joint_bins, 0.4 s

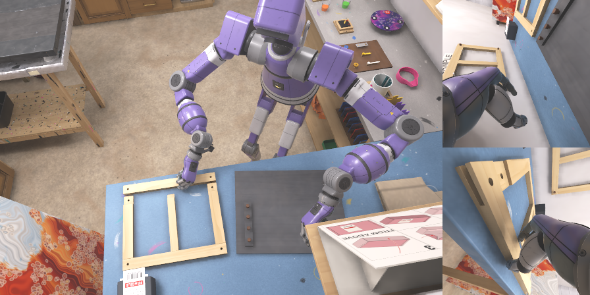R joints 65 40 -65 102 1 -62 15, 581 -186 17, 44 -54 -72, 78 63 0, 21, tips 15 21 124, 15 71 125, 7 44 68, -10 40 60. L joints 73 78 -56 111 37 -45 -4, 560 400 167, 45 55 -71, -77 63 0, 32, tips 15 -15 124, 15 -79 125, 6 -43 74, -10 -41 66. Torso joints 445. Base. Camera 914 285 1230, -41 -29 -87, -52 86 -4

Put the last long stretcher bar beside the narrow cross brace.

129 125 128 124 129 130 126 17 128 128 128 128 128 128 128 128 125 128 129 126 128 128 128 128 128 128 128 85 128 128 128 128 128 128 128 128 128 128 128 128 128 128 128 128
